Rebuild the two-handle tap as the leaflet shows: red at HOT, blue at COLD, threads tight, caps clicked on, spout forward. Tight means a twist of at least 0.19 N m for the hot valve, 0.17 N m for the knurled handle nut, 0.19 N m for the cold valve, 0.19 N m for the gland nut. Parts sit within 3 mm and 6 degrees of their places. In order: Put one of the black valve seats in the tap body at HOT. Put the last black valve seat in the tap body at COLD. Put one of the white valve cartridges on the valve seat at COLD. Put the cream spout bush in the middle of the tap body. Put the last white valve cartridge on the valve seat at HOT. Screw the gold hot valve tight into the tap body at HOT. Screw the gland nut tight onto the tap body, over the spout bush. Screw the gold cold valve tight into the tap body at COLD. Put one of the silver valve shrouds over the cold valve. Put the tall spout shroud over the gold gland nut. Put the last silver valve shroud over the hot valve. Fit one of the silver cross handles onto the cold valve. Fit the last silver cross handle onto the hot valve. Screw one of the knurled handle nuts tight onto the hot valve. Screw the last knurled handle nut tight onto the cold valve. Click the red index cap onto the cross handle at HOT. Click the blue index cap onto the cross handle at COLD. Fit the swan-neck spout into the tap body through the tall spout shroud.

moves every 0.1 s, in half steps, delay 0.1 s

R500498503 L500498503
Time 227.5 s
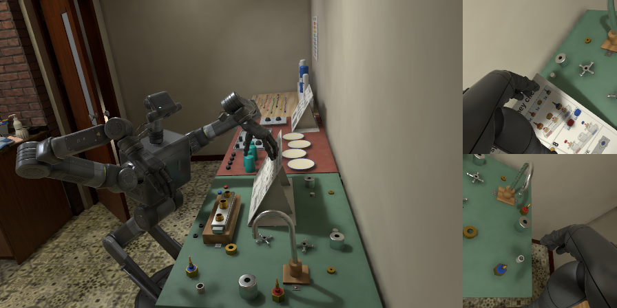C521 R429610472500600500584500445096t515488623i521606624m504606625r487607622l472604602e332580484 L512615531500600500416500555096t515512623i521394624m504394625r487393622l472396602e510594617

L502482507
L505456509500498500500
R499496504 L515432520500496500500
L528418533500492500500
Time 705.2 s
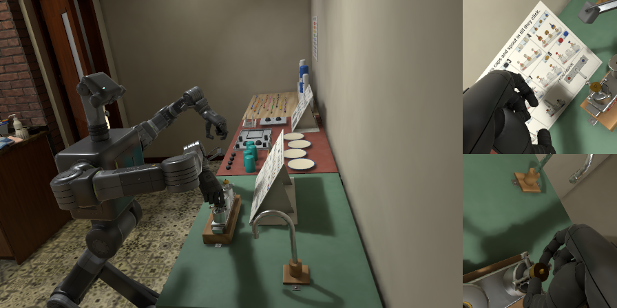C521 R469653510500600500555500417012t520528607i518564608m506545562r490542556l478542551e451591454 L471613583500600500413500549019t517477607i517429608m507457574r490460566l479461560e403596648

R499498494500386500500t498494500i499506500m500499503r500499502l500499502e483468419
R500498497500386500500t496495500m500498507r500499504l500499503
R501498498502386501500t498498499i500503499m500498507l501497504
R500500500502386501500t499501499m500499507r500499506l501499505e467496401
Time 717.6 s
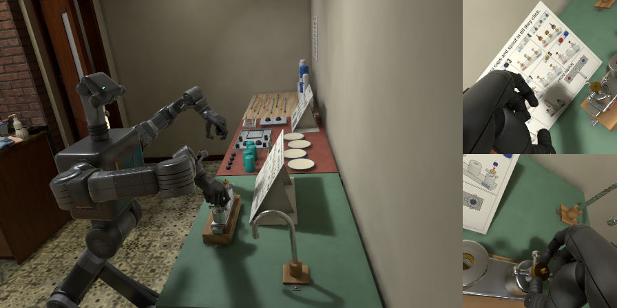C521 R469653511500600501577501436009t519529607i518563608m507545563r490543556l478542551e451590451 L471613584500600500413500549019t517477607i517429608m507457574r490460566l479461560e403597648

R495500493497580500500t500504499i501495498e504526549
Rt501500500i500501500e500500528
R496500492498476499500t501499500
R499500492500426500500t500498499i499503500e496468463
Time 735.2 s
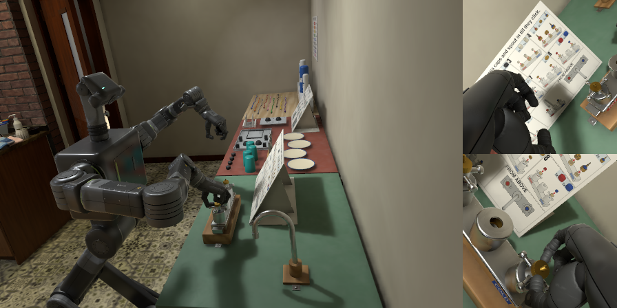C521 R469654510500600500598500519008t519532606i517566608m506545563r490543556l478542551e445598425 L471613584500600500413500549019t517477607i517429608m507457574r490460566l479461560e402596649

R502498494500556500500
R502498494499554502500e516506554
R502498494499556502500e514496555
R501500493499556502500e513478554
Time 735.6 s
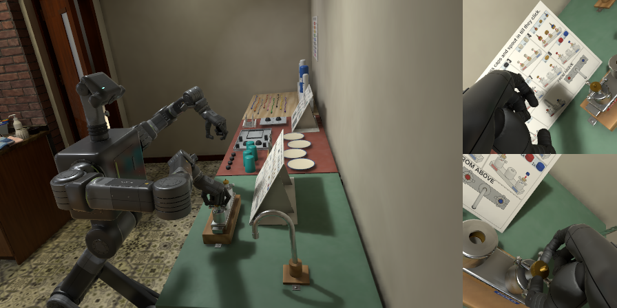C521 R468653510500600500598500480009t518531606i518565608m506545563r490543556l478542551e448599435 L471613584500600500413500549019t517477607i517429608m507457574r490460566l479461560e402596649

R501500493500554500500e510462554
R501500493499554502500e507456555
R501500493499556502500e504456552
R501500493499556502500
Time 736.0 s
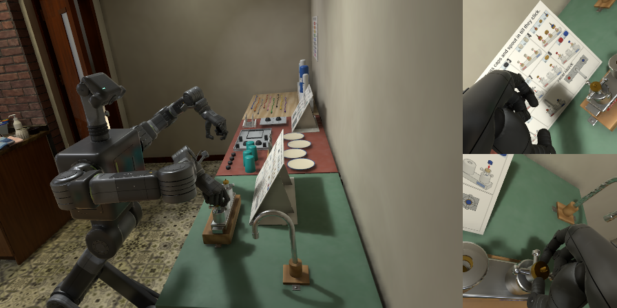C521 R468653510500600500580500441010t515530606i518565607m506545563r490543556l478542551e451591448 L471613584500600500413500549019t517477607i517429608m507457574r490460566l479461560e403596648

R499500494499550502500t504517492i502488494
R501500496499536502500
R503500497499526502500
R501500496502520501500
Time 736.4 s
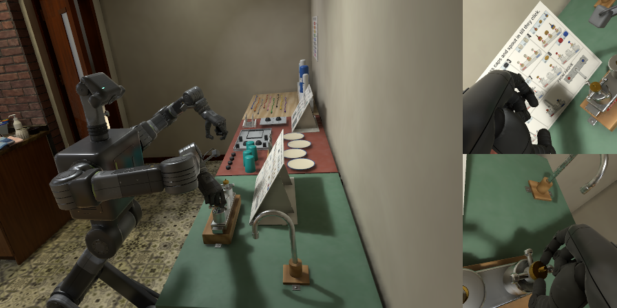C521 R468653510501600500560499420009t514530606i518563607m506545563r490543556l478542551e451592453 L471613583500600500413500549019t517477607i517429608m507457574r490460566l479461560e403596648

R501500496502520501500
R503500497500520503500t508518491
R503500497500516503500
hold
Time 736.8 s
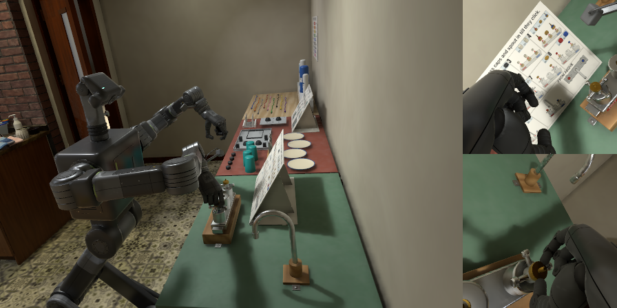C521 R468653510501600500547500412009t513530607i518563607m506545563r490543556l478542551e451594456 L471613583500600500413500549019t517477607i517429608m507457574r490460566l479461560e403596648

R503500497502504501500
hold
hold
R501500498500500500500i502490495
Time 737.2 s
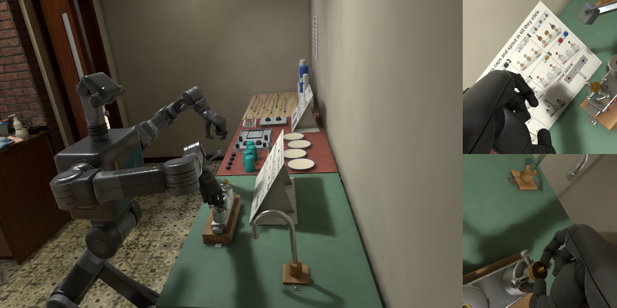C521 R468653510501600500545500411009t513530607i518563607m506545563r490543556l478542551e451594456 L471613583500600500413500549019t517477607i517429608m507457574r490460566l479461560e402596648

hold
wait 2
R503500497t506513494i501493497
R504500495500502503500t502504498i500498499
Rt500499500i500501500
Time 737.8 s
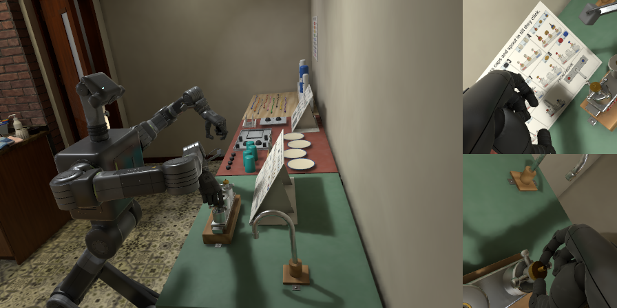C521 R468653510502600500546499411009t514530607i519563607m506545563r490543556l478542551e451594456 L471613583500600500413500549019t517477607i517429608m507457574r490460566l479461560e402596649

R505500497500494503500t500499500i500502500
R504500495500464503500t500498500i500502500
R504500495500434503500t501497500i500503500e496458463
R501500496500418503500t501494501i499504500m500499502r500499502l500499501e492442452
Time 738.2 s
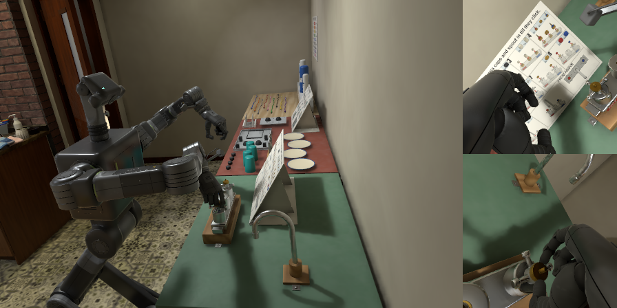C521 R468653510501600500554499416012t513528607i519565607m506545563r490543556l478542551e451593454 L471613584500600500413500549019t517477607i517429608m507457574r490460566l479461560e402596649

R499500494500412503500t504500499i499498501m500499511r500497510l501497509e488452444
R498500496500412503500t503501499m500499511
R500500497500418503500t502501499i500496501e484478433
R498498499500448500500i501495500
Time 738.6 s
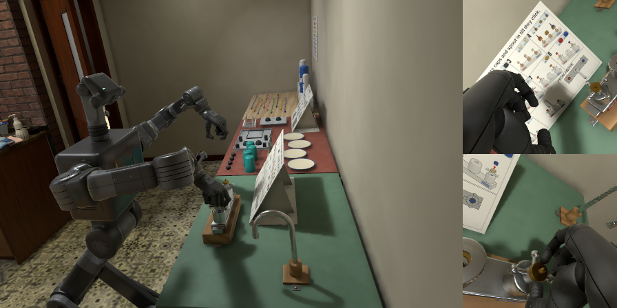C521 R469653510500600500595500469013t517526606i518565608m506543573r490540565l479538559e448583440 L471613583500600500413500549019t517477607i517429608m507457574r490460566l479461560e403597648

R498498499500478500500i500495500
Ri500497500
Rt501504499i501496498m500500499l500501499
Rt501510497i502492495m500500497r500500497l500500498
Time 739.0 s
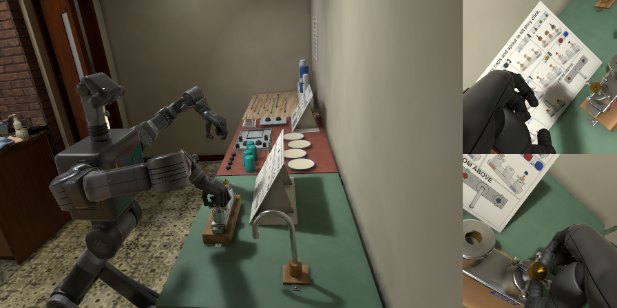C521 R469653510500600500599500485012t517525606i518562608m506544574r490540566l479539560e448582437 L471613583500600500413500549019t517477607i517429608m507457574r490460566l479461560e402597649

Rt502515494i503487492l501500497
R496498499501504498500t502515494i503485492m500500497r500500497l501500497
R497498500500522500500t501516493i502483491m500500497r500500497
R497500503500540500500m500500497r500500497l500500497
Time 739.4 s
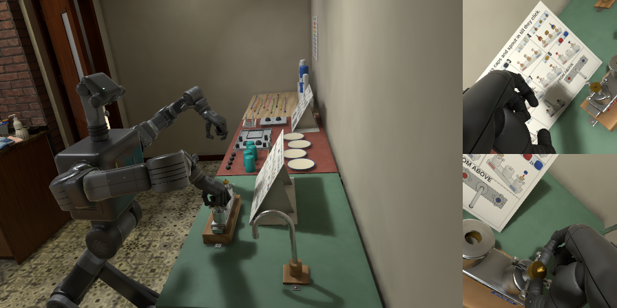C521 R469653509501600500598499481009t519529606i522562608m506544570r490540563l479539557e448582439 L471613583500600500413500549019t517477607i517429608m507457574r490460566l479461560e402597648

R497500503500548500500i497483490m500500497r500500497
R499500504500550500500t502516492i496483489m500500497r500500497l500500498
R500500503500552500500m500500497r500501497l500501498
R500500500500552500500e506510543
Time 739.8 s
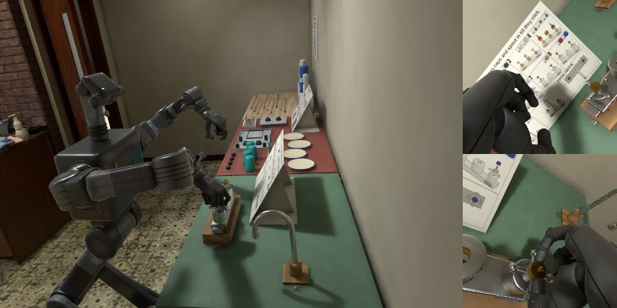C521 R468653510500600500589500453008t514530606i523562609m506544567r490540559l479539554e450585445 L471613584500600500413500549019t517477607i517429608m507457574r490460566l479461560e402597649

R500500497500552500500t508514493m500500497l500501498e506520541
R500500497500550500500e506542533
R501500498500534500500m500501498r499501499l500501499
Ri503484490
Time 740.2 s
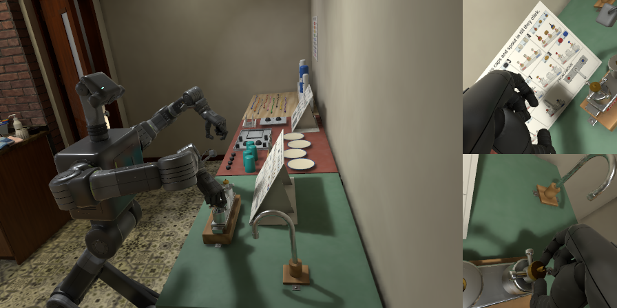C521 R468653510500600500564501423007t513531607i518562608m507544563r490541557l479540552e451591452 L470613583500600500413500549019t517477607i517429608m507457574r490460566l479461560e402596649

hold
Rt505515492r500502499l500501499
R503500500500500500500
hold
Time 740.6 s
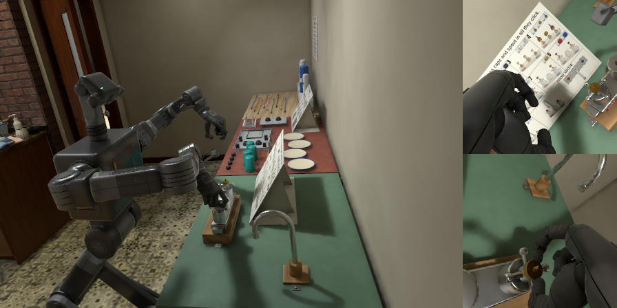C521 R467653509500600500561500421006t513531606i529560609m506545563r490542556l478542551e451591452 L470613583500600500413501549019t517477607i517429608m507457574r490460566l479461560e402597648

hold
hold
R502498501t507512493i492487491
R500498497500500500500
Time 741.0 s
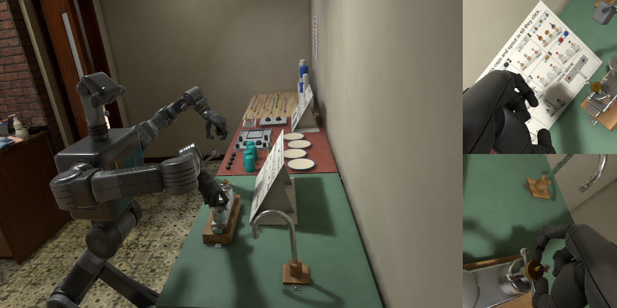C521 R467653509499600500561500421004t511533606i529560609m506545563r490543556l478542550e451591452 L471613584500600500413500549019t517477607i517429608m507457574r490460566l479461560e402596649

hold
Ri496484490
hold
hold
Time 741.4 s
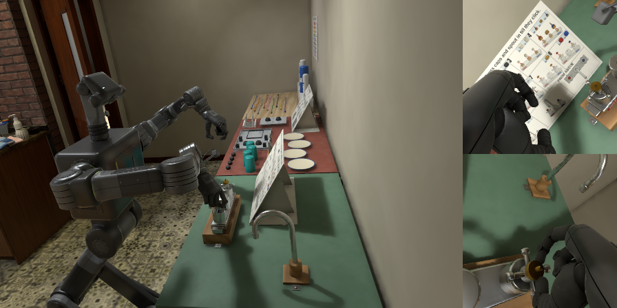C521 R467653508499600499561500421004t512533606i527560609m506545563r490543556l478542550e451591451 L471613584500600500413500549019t517477607i517429608m507457574r490460566l479461560e402596649

R500498503i492487492
hold
hold
Rt507514493i501483491
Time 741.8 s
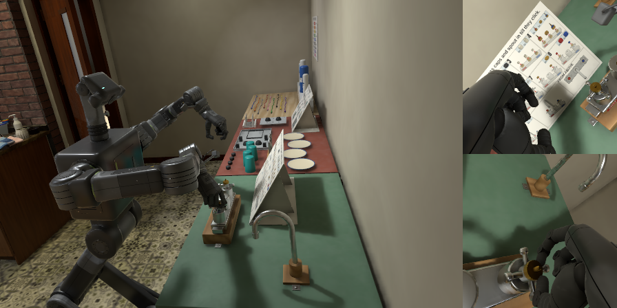C521 R467654508499600500561500421002t512535605i520559608m506545563r490543556l478542550e451592452 L471613583500600500413500549019t517477607i517429608m507457574r490460566l479461560e402596649

hold
hold
hold
R505500504500500500500t505510495i501489493
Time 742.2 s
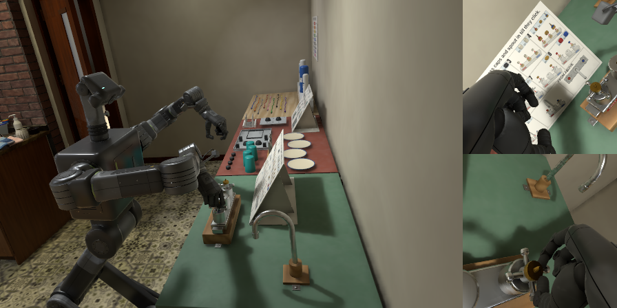C521 R467653508500600500562500421001t511535606i519558609m506545563r490543556l478542550e451591452 L471613583500600500413500549019t517477607i517429608m507457574r490460566l479461560e402596649

R507500508t501502499i500497499
R507500508501498498500t500499500i500501500
R508500506500492500500t501498500i501502500
R509500505500458500500t501497501i501502500e495464483
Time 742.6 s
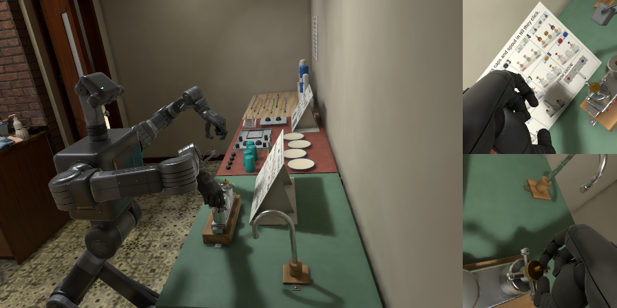C521 R467653509500600500563500422002t510534606i519559609m506545563r490543556l478542550e451591452 L470613583500600500413501549019t517477607i517429608m507457574r490460566l479461560e402596648

R510500503500422500500t507502499i500496498m500499511r500497510l501497509e490442456
R512500504500400500500t507510496i501490495m500499509r500498508l501497507e486454432
R511500506502402501500t507516492i503485491m500500504r500499503l501499503e483476429
R508500509502434501500t504517491i503484490m500500497r500500497l501501498
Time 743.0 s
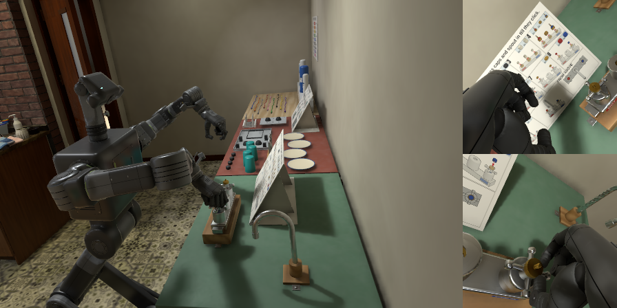C521 R468653508501600500596500473002t515534606i518558608m507543571r490541563l479539557e448583439 L470613583500600500413500549019t517477607i517429608m507457574r490460566l479461560e402597649

Rr500500497
Rm500500497r500500497l500501498
R500498516m500500497l500500498
Rm500500497r500501497l500500498
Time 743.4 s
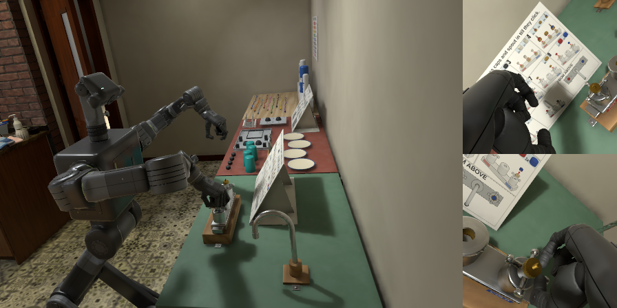C521 R469653507500600500599500483001t515535606i520558608m507544566r490541559l479540554e447582436 L471613583500600500413500549019t517477607i517429608m507457574r490460566l479461560e402597649

hold
Ri502484490m500501498r500501498l500501498
R500498503500500500500
hold
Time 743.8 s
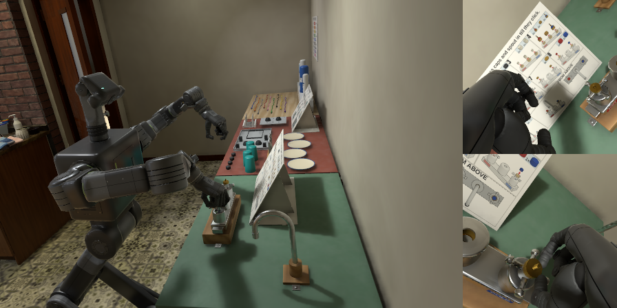C521 R469653508500600500599500483001t513535606i519558608m507544564r490542557l478541552e447582436 L471613583500600500413500549019t517477607i517429608m507457574r490460566l479461560e402597649

Rm500501499r499501499l500501499
hold
R500498497
hold
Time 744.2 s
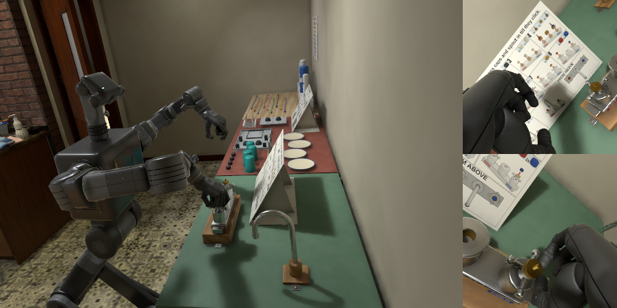C521 R469653508500600501599500483002t513535606i518558608m507545563r490542556l478542551e447582435 L471613584500600500413500549019t517477607i517429608m507457574r490460566l479461560e402597649

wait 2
Ri503486491r500501500
Rt503508496i502493496
Rt500499500i500499500r500499500
Ri499501500r500499500
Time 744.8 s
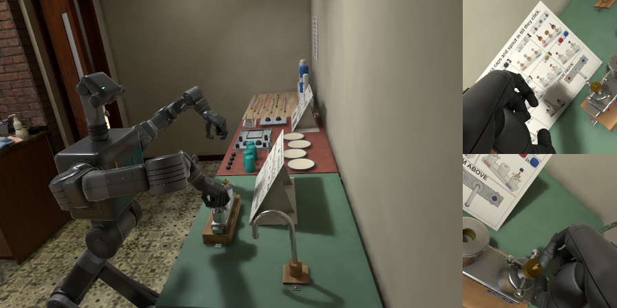C521 R469653507500600500599500483002t514535607i519558608m507545563r490543556l478542551e447582435 L471613583500600500413500549019t517477607i517429608m507457574r490460566l479461560e402596649

Rt499498500i499502500
Rt500497501i499503500
Rt500496500i499505500
Rt501492500i498513500m500499505r500499502l500499501
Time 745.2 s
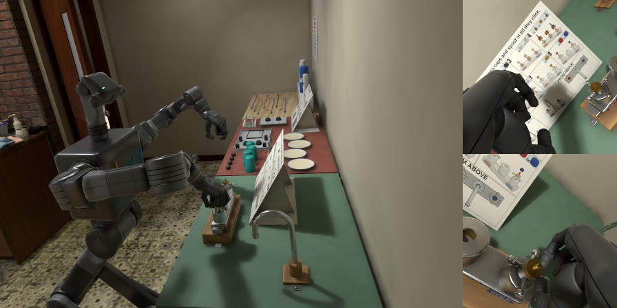C521 R469653508500600500599500483005t513532607i518558608m507545563r490542556l478542551e447582435 L471613584500600500413500549019t517477607i517429608m507457574r490460566l479461560e402596649

Rt502490500i498518499m500499506r500499506l501498505
Ri497519500m500500506r500500505l500498504
Rt502496500i497518500m500500506r500499503l501499506
Ri499504500m500499505r500500502
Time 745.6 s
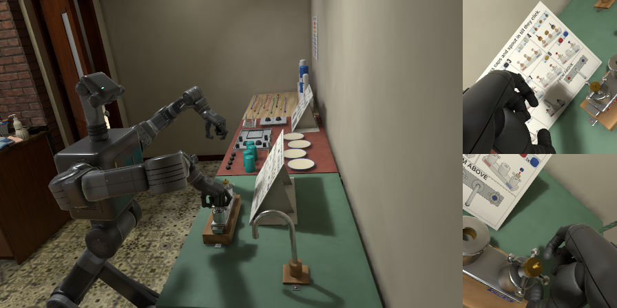C521 R469653507500600500599500483023t515522607i516576607m507544569r490541561l478540555e447582435 L471613583500600500413501549019t517477607i517429608m507457574r490460566l479461560e402596649

Ri500496501m500499504r500500502l501500504
Ri501493501r500500502l500500502
Rt501500500r500500502
Rr500500502
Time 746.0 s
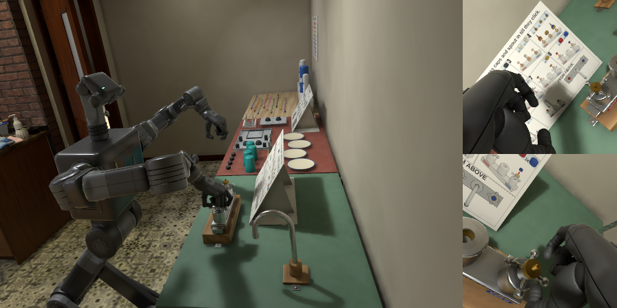C521 R469653507500600500599500483022t516521607i517573608m507543574r490541564l478539559e447582435 L471613583500600500413500549019t517477607i517429608m507457574r490460566l479461560e402596649

Rr500500502
hold
Rr500499501
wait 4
R500500500500498500500
hold
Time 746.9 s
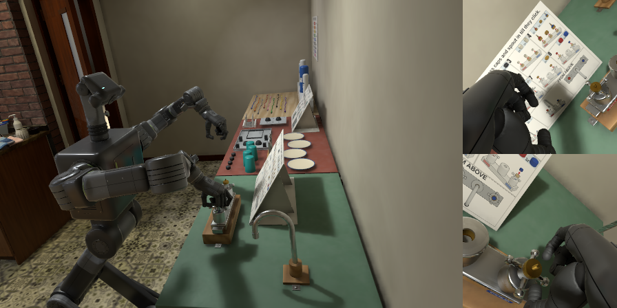C521 R469653507500600500599500484022t517521607i517572608m507543574r490540566l478539559e447582435 L471613583500600500413500549019t517477607i517429608m507457574r490460566l479461560e402596649

R498498499500498500500
R498498499
hold
Rt500501500
R499498504500496500500t500502499i500498499
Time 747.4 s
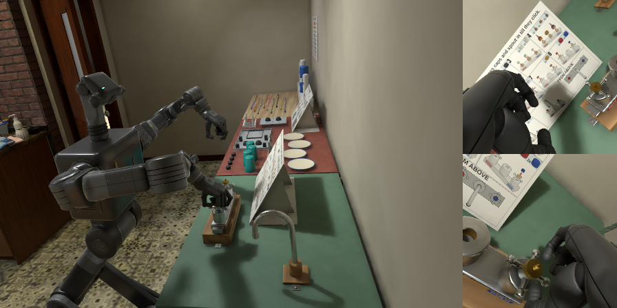C521 R469653508500600500599500484022t517521607i517572608m507543574r490540566l478539559e447582435 L471613583500600500413500549019t517477607i517429608m507457574r490460566l479461560e402596649

R499500514500488500500t500505498i500495498m500500498r500501498l501500499
R499500517500480500500t500502499i500498499m499500500r500501500l501500500
R500498513500474500500t500505499i500496499m500500498r500500498l500500498
R501498506501472498500t500498501i500502501m500500501r500500501l500500501
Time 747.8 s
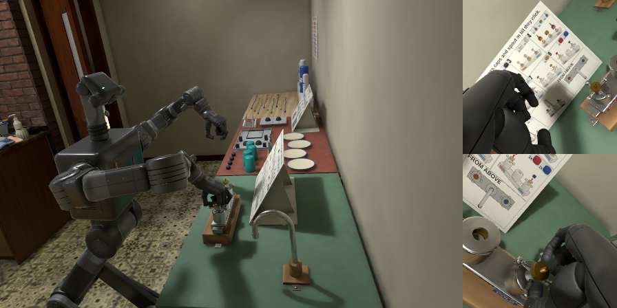C521 R469654511500600500600500495017t517525605i517569606m506543573r490541565l479539559e447582436 L471613583500600500413500549019t517477607i517429608m507457574r490460566l479461560e402596649

R500498503501470498500
R499500504502476501500
R500498503502482501500
R500498503500490500500m500500501
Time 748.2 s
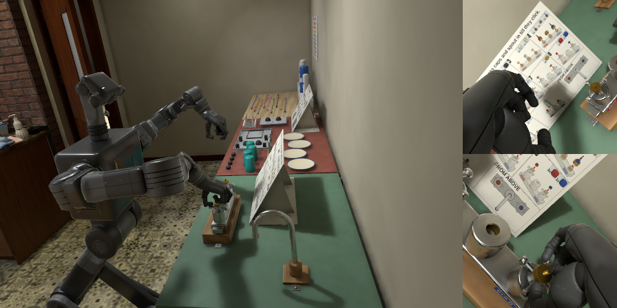C521 R469653512500600500599500515019t517523606i517571607m506543574r490541566l479539560e446583431 L471613583500600500413500549019t517477607i517429608m507457574r490460566l479461560e402596649

hold
R500500500500498500500
R498500499
hold
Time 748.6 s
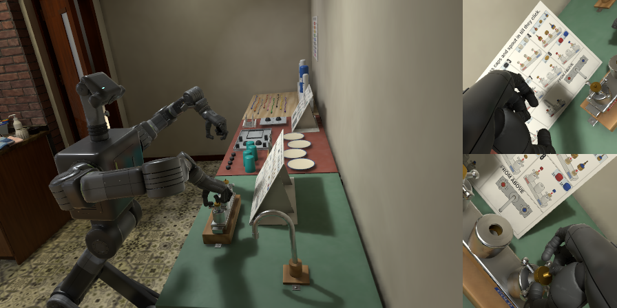C521 R469653512500600500598500517019t517523606i517571607m506543574r490541566l479539560e446582431 L471613583500600500413500549019t517477607i517429608m507457574r490460566l479461560e402596649

R498500496m500501501
R498500493e499494502
R499500489m500500501
R499500486
R499498489
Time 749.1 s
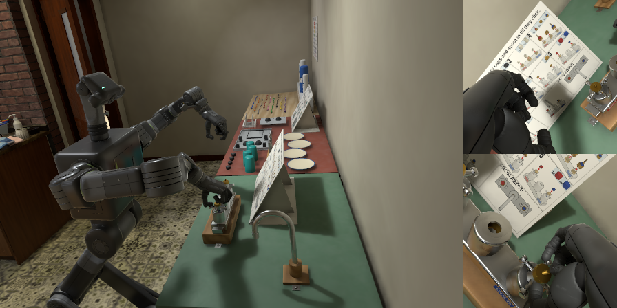C521 R469654511500600500599500517019t517523606i517571607m506544575r490541566l479539560e445582430 L471613584500600500413500549019t517477607i517429608m507457574r490460566l479461560e402596649

hold
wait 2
Rt500503500i500497500
Rt500505500i500496501
Ri500496501
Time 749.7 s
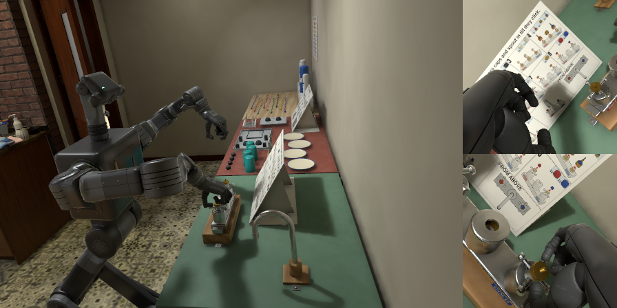C521 R469653510500600500599500517019t517523606i517570607m506544575r490541566l479539560e445582429 L471613583500600500413500549019t517477607i517429608m507457574r490460566l479461560e402596649

Ri500495500
Ri501495500
Rt500497500i501495500
Rt500501499i500497498m500500499
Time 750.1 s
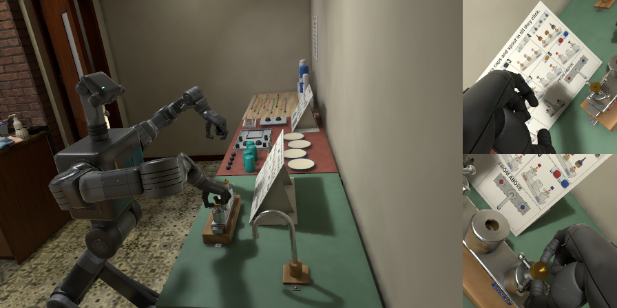C521 R469653510500600500599500517012t517527606i517565608m506544575r490541566l479539560e445582429 L471613583500600500413500549019t517477607i517429608m507457574r490460566l479461560e402596649

Rt501507498i501493496m500500497r500500497l500500498
Rt501513495i502488493
Rt502513495i503487493m500500497r500500497l501500497
Rt502515494i503484493m500500497r500500497
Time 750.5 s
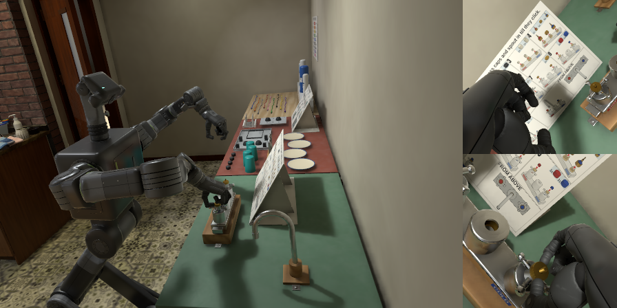C521 R469654510500600500599500517010t517528606i518563607m506544572r490541564l478540558e445582429 L471613583500600500413500549019t517477607i517429608m507457574r490460566l479461560e402596649

Ri503484492m500500497r500500497l501501498
Rt502515493m500500497r500500497l501500498
Rm500500497r500500497l500500498
hold
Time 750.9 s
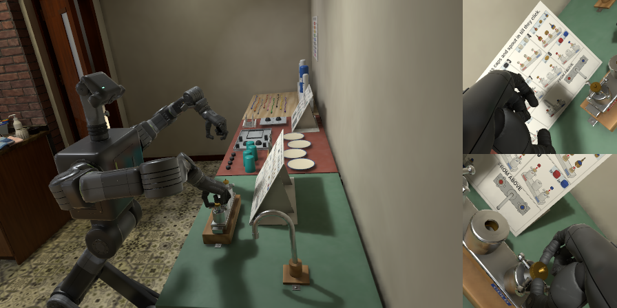C521 R469653510500600500599500517009t517529606i518563608m506544568r490540560l479540555e445582429 L471613583500600500413500549019t517477607i517429608m507457574r490460566l479461560e402596649

R498500499500502500500i503483491m500500497r500501497l500500498
R498500499500512500500
R498500499500522500500m500500497l500501498
R497500500500528500500
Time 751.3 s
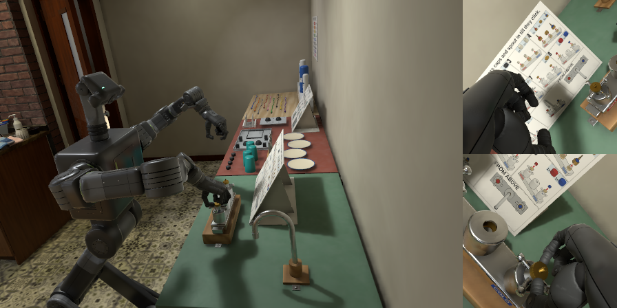C521 R469653510500600500599500512009t517529606i518563608m506544565r490541557l479540553e445582430 L471613583500600500413500549019t517477607i517429608m507457574r490460566l479461560e402596649

R497500500500528500500m500501498r499501499
R498500499500528500500
R498500499500528500500r500501499l500501499e508498532
R498500499500528500500
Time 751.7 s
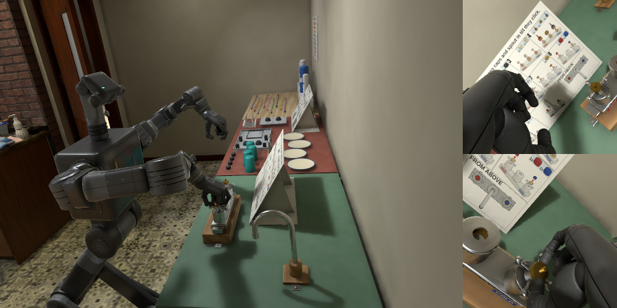C521 R469653510500600500600500492010t516529606i518563608m506545563r490542557l478541552e447583435 L471613583500600500413500549019t517477607i517429608m507457574r490460566l479461560e402596649

R498500499500526500500
R498500499499516502500
hold
hold
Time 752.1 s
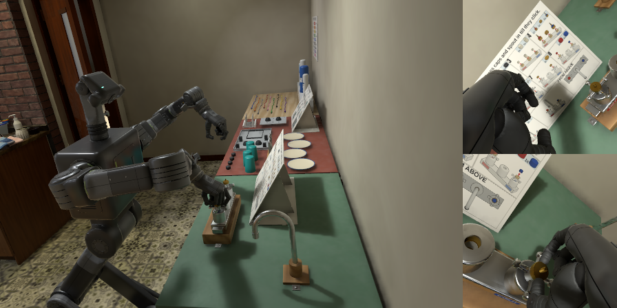C521 R469653510500600500597500477010t516529606i518563608m506545563r490542556l478542551e448583439 L471613583500600500413500549019t517477607i517429608m507457574r490460566l479461560e402596649

R500500500500514500500
R498500499500530500500
R498500499500538500500
R498500499500538500500
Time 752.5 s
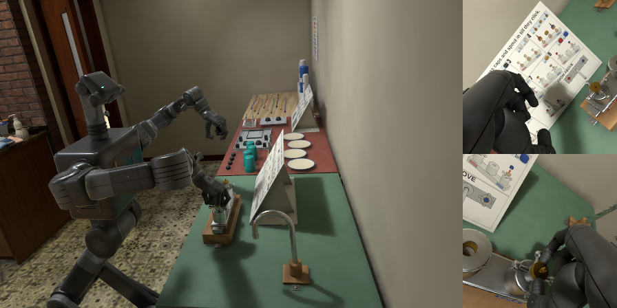C521 R469653510500600500593500464010t516529606i518563608m506545563r490542556l478542551e449584442 L471613583500600500413500549019t517477607i517429608m507457574r490460566l479461560e402596649

R498500499500536500500e505502535
R498500499500536500500
R498500499500536500500
R500498500500538500500
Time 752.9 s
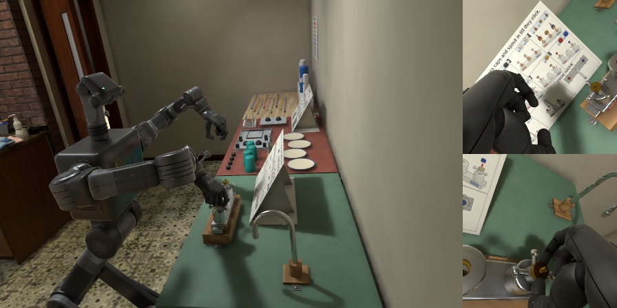C521 R468653510500600500579500439009t514530606i518563608m506545563r490542556l478542551e450585449 L471613583500600500413500549019t517477607i517429608m507457574r490460566l479461560e402597649

R500498500500538500500e505530525
R498498499500536500500e505542522
R498500499500528500500t507515492r499501500
R498500499500518500500
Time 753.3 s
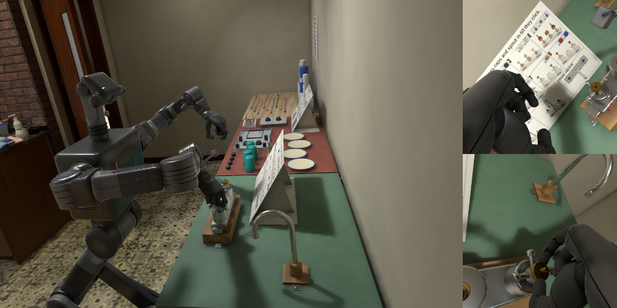C521 R468653510500600500562500422009t513530606i518563608m506545563r490542556l478542551e451591453 L471613583500600500413500549019t517477607i517429608m507457574r490460566l479461560e402596649

R498500499500514500500
R498500499500514500500
R498500499500514500500
R498500499500512500500
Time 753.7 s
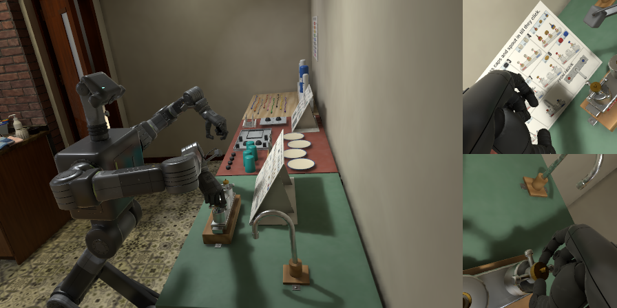C521 R468653510500600500555500416009t513530606i519563608m506545563r489543556l478542551e451593455 L471613583500600500413500549019t517477607i517429608m507457574r490460566l479461560e402596649

hold
R498500499502504501500
hold
hold
